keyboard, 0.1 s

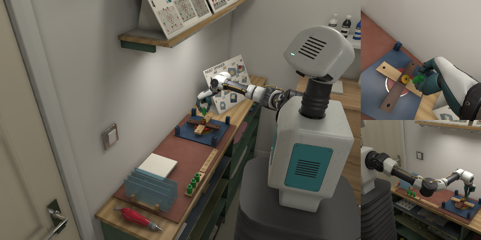R 129 834 1413, 5 100 -2, -93 6 36, 16, tips 15 31 124, 24 63 126, 6 62 125, -10 43 56, -22 42 51. Base. Camera 970, -1 54 84, 100 1 0

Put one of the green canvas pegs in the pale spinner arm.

> d6 w11 e1 j1 x14
